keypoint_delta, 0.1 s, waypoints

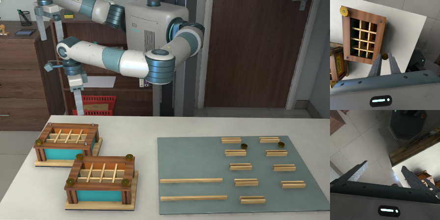R -511 491 1390, 0 100 0, 77 0 -63, 128. L -331 661 1067, 1 100 1, -33 -1 94, 25. Base. Camera 801, 1 52 85, 100 -1 0

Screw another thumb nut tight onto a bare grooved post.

R501500500 L436501497503500474493500524 B500500500
